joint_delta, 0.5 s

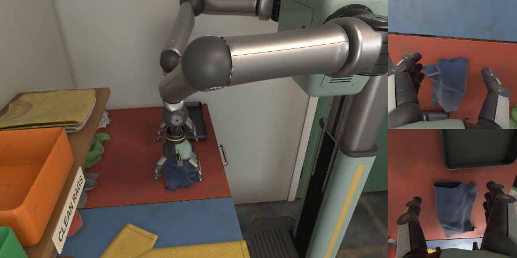R joints 93 27 -123 101 -58 -3 -18, 487 -149 865, 0 1 -100, -100 1 0, 126, tips 0 -74 145, 23 73 147, 0 73 147, -23 73 147. L joints 93 16 -123 97 -58 -1 -10, 490 78 866, 1 0 -100, 100 0 1, 120, tips 0 70 145, 23 -67 146, 0 -68 146, -23 -67 146. Torso joints 811. Base. Camera 477 799 1511, -5 -84 -54, -100 8 -3

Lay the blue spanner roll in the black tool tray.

R492497498490505497494500t500501500i500498500m500498500r500500500 L490492500483502500505498t500499500i500499500m500501500r500499500 B500500500
